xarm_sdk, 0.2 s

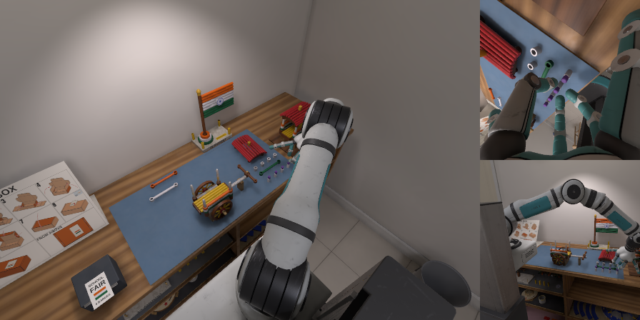R 413 -534 81, 29 31 -91, -89 44 -14, 21, tips 0 -19 146, 113 -36 129, 11 15 146, -11 15 146, -113 -37 129. Base. Camera 2 131 888, 51 -43 -74, -65 -76 0
arm.set_servo_cartesian([413.4, -534.1, 81.4, -171.4, 23.6, -113.1])
arm.set_gripper_position(114)
arm.move_thumb(0.0, -19.2, 146.4)
arm.move_index(112.6, -36.3, 129.3)
arm.move_middle(10.6, 14.8, 146.3)
arm.move_ring(-10.7, 15.0, 146.1)
arm.move_little(-112.6, -36.6, 129.1)
base.move(0.0, 0.0, 0.0)

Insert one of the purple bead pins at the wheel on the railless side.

arm.set_servo_cartesian([413.4, -534.3, 74.9, -171.3, 23.3, -113.1])
arm.set_gripper_position(117)
arm.move_thumb(0.0, -19.5, 146.0)
arm.move_middle(10.9, 14.3, 146.0)
arm.move_ring(-10.8, 14.9, 146.1)
arm.move_little(-112.7, -36.7, 129.0)
